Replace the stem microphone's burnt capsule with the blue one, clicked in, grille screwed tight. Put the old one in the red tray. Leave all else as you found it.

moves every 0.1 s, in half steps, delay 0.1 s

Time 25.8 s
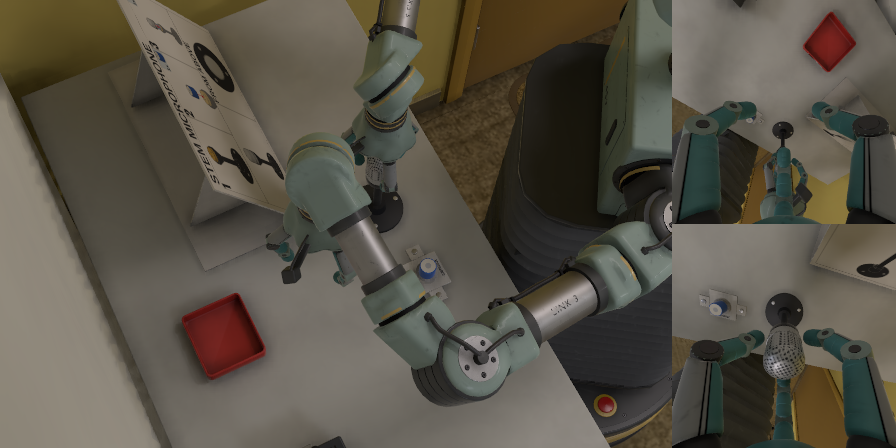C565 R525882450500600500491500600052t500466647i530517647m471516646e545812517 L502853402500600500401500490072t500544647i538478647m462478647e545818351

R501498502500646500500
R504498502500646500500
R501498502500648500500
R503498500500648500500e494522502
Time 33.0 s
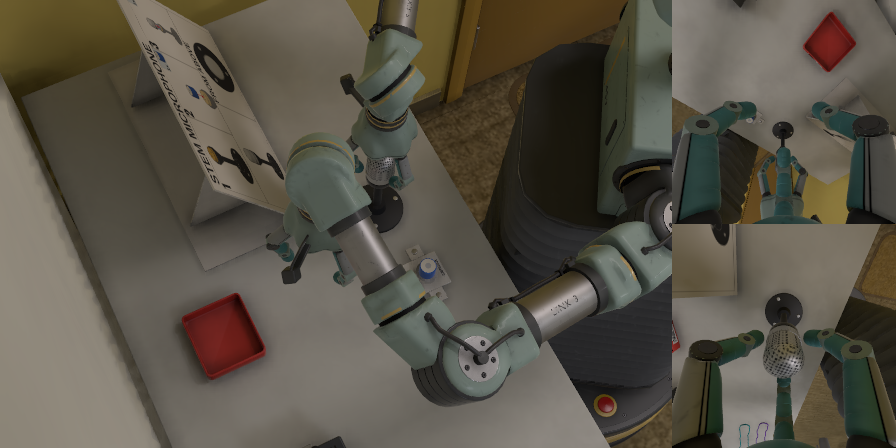C565 R525881450500600500600500501052t500466646i529517647m471517646e544816518 L502853402500600500401500490072t500544647i538478647m462478647e545818351

R503496500500648500500
R503498500500648500500e493530500
R504498502500646500500
R502498503500646500500
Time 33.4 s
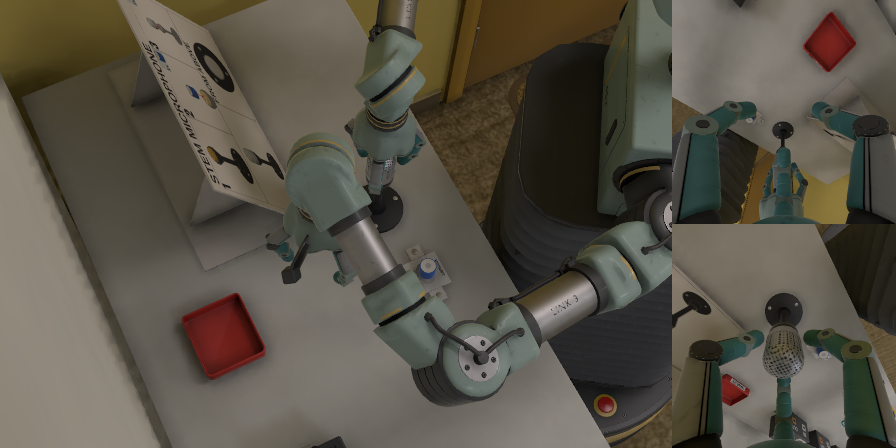C565 R525881450500600500567500426052t500466646i529517647m471517646e543820518 L502853402500600500401500490072t500544647i538478647m462478647e545818351

R502498503500646500500t500503500i496498500m503498500
R501498502500648500500t500511500i491495500m509495500
R503498500500640500500t500507498i490494496m510495497
R503498500500600500500t500501500i498499500m501499500
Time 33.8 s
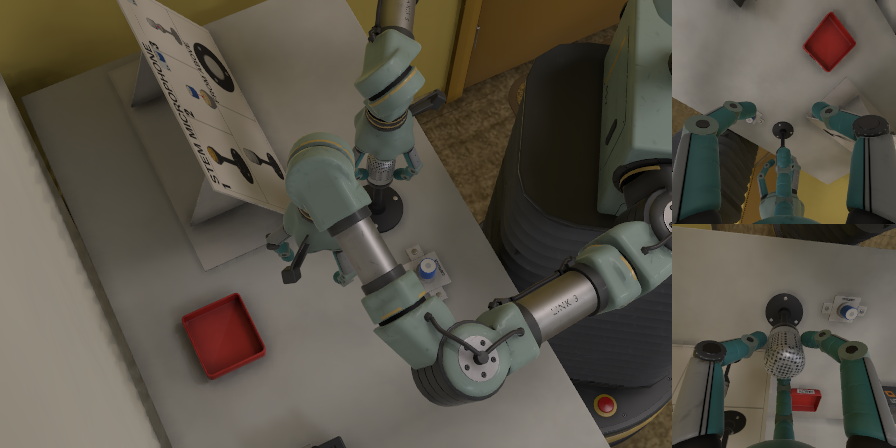C565 R525881450500600500491500400041t500472646i525514647m475514646e542824518 L502853402500600500401500490072t500544647i538478647m462478647e545818351

R504498502500556500500t500506498i491495497m508495497
R504496502t500520492i475487488m523486488
Rt500532484i462480474m536478475
Rt500533482i461478470m539476471
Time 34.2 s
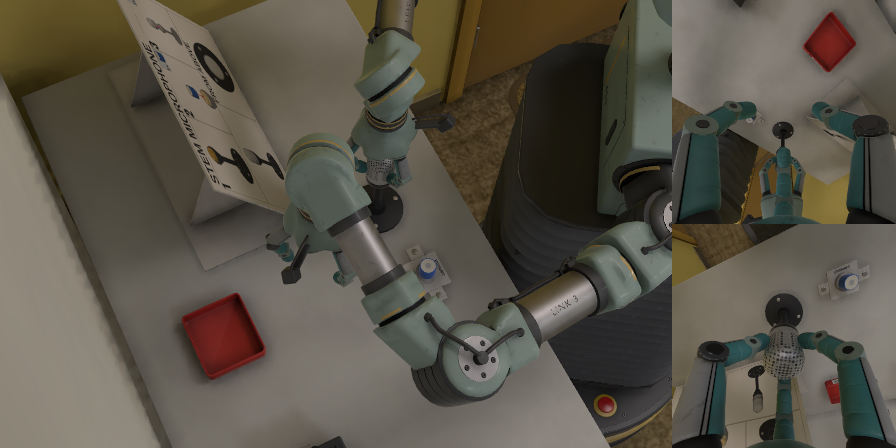C565 R525882450500600500458500409037t500474646i523513646m477514646e542827518 L502853402500600500401500490072t500544647i538478647m462478647e545818351

hold
R503496500498476501500
R503496500498434501500
R501496502498396501500i462478471
